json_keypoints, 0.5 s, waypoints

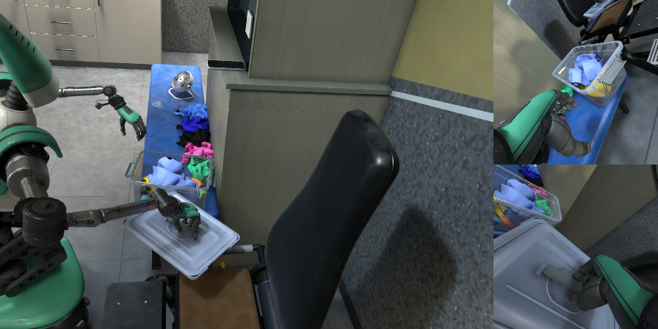R 521 -449 257, 1 -1 -100, 94 33 1, 6, tips 15 33 124, 21 55 126, 4 54 124, -13 60 122, -28 57 110. L 596 233 207, 5 -6 -100, -52 85 -8, 73, tips 15 -3 124, 21 -91 125, 4 -91 125, -13 -91 122, -28 -93 108. Base. Camera 45 -1360 1300, 50 64 -59, 83 -55 11
{"right": {"points": [520.0, -448.1, 376.9, 508.7, -453.2, 256.8, 533.7, -444.3, 257.0], "thumb": [15.0, 32.9, 124.3], "index": [20.7, 54.7, 126.1], "middle": [4.1, 54.1, 124.3], "ring": [-12.6, 59.6, 121.6], "little": [-27.7, 56.7, 109.6]}, "left": {"points": [590.1, 240.2, 326.2, 571.8, 272.4, 203.0, 619.8, 193.6, 210.0], "thumb": [15.1, -3.0, 124.4], "index": [21.1, -90.6, 125.0], "middle": [4.1, -90.6, 124.8], "ring": [-13.0, -91.1, 122.0], "little": [-27.8, -92.6, 108.0]}, "base": [0.0, 0.0, 0.000]}

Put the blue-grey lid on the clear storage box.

{"right": {"points": [558.0, -249.8, 374.7, 555.6, -257.1, 254.5, 570.3, -243.5, 255.0], "thumb": [15.5, 38.9, 122.7], "index": [20.8, 49.6, 124.5], "middle": [4.2, 54.2, 124.3], "ring": [-12.6, 59.4, 121.5], "little": [-27.5, 56.3, 109.5]}, "left": {"points": [590.0, 240.4, 326.4, 571.7, 272.9, 203.3, 619.9, 193.6, 210.3], "thumb": [15.2, -3.1, 124.4], "index": [20.4, -90.6, 124.7], "middle": [4.2, -90.8, 124.8], "little": [-27.7, -92.7, 108.1]}, "base": [0.0, -0.1, 0.000]}
